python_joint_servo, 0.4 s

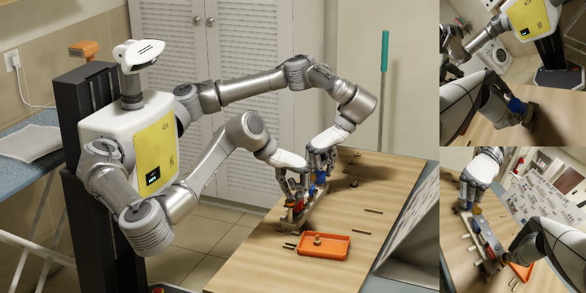R joints 75 55 -47 125 69 -84 54, 605 -93 117, 3 2 -100, 88 48 4, 0, tips 17 41 135, 18 60 135, 6 47 80, -11 43 72. L joints 93 53 -70 86 139 -89 -76, 596 121 76, -2 -2 -100, 67 74 -3, 19, tips 15 -26 134, 17 -73 136, 7 -48 67, -12 -46 60. Torso joints 533. Base. Camera 1184 -1476 954, -45 79 -42, 88 47 -6
right.servo_j([1.312, 0.967, -0.821, 2.184, 1.208, -1.466, 0.946])
right.gripper.move(0.000)
right.move_thumb(0.017, 0.041, 0.135)
right.move_index(0.018, 0.060, 0.135)
right.move_middle(0.006, 0.047, 0.080)
right.move_ring(-0.011, 0.043, 0.072)
left.servo_j([1.618, 0.923, -1.220, 1.508, 2.430, -1.550, -1.321])
left.gripper.move(0.019)
left.move_thumb(0.015, -0.026, 0.134)
left.move_index(0.017, -0.073, 0.136)
left.move_middle(0.007, -0.048, 0.067)
left.move_ring(-0.012, -0.046, 0.060)
torso.move(0.533)
base.move(0.000, 0.000, 0.000)

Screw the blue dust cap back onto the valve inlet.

right.servo_j([1.307, 0.967, -0.825, 2.185, 1.201, -1.463, 0.945])
right.move_thumb(0.017, 0.039, 0.135)
right.move_index(0.017, 0.060, 0.136)
left.servo_j([1.709, 1.175, -1.417, 1.900, 2.219, -0.909, -0.541])
left.gripper.move(0.029)
left.move_thumb(0.013, -0.020, 0.134)
left.move_index(0.016, -0.081, 0.135)
left.move_middle(0.007, -0.047, 0.073)
left.move_ring(-0.012, -0.044, 0.065)
